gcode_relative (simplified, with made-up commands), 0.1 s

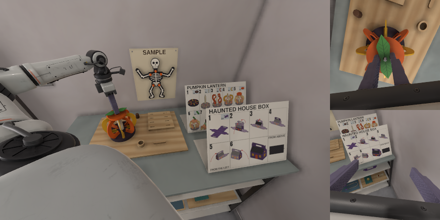R 311 -353 512, 69 46 -57, 48 -87 -12, 128. L 262 604 186, 3 -1 -100, -14 -99 0, 25. Base. Head 47 36. Camera 129 65 537, 55 60 -58, 74 -68 0

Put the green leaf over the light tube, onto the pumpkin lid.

T2 G91 G1 X0.3 Y-0.3 Z0.0 A0.0 B0.0 C0.0 S39.4
